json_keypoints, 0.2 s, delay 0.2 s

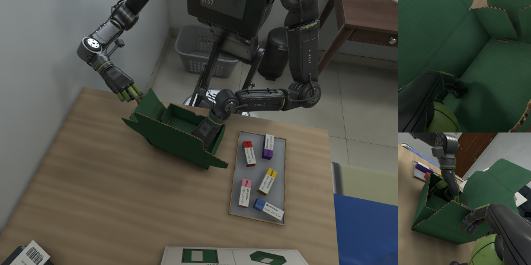R 456 -157 119, 10 40 -91, 22 88 41, 52, tips 15 13 124, 24 81 126, 6 81 125, -10 40 66, -22 39 59. L 459 113 16, 1 -1 -100, -95 32 -1, 76, tips 14 1 124, 23 -90 126, 6 -90 125, -10 -41 60, -22 -40 54. Base. Camera 778 271 798, -41 -20 -89, -48 88 2
{"right": {"points": [444.1, -204.8, 228.5, 448.0, -188.6, 104.3, 463.6, -124.6, 134.2], "thumb": [15.0, 13.4, 124.1], "index": [23.7, 80.7, 125.5], "middle": [6.3, 80.8, 125.3], "ring": [-9.7, 40.0, 66.2], "little": [-21.6, 39.0, 59.1]}, "left": {"points": [458.0, 113.5, 136.3, 413.7, 127.9, 15.7, 505.2, 97.5, 17.0], "thumb": [13.6, 1.5, 123.9], "index": [23.5, -90.1, 125.5], "middle": [5.8, -89.8, 124.6], "ring": [-9.7, -41.4, 60.0], "little": [-21.8, -40.0, 54.2]}, "base": [0.0, 0.0, 0.000]}

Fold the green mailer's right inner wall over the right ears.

{"right": {"points": [459.5, -146.2, 256.5, 458.5, -157.9, 130.1, 461.4, -77.3, 149.8], "thumb": [15.0, 8.4, 124.1], "index": [23.7, 85.7, 125.5], "middle": [6.2, 88.2, 125.3], "ring": [-9.7, 40.1, 65.6], "little": [-21.4, 39.0, 59.2]}, "left": {"points": [454.7, 115.3, 120.4, 416.7, 127.7, 0.1, 494.3, 102.1, 0.7], "thumb": [14.6, -3.4, 124.9], "index": [23.5, -91.2, 125.5], "middle": [6.8, -90.8, 125.6], "ring": [-9.7, -40.7, 61.8], "little": [-20.7, -40.0, 56.0]}}
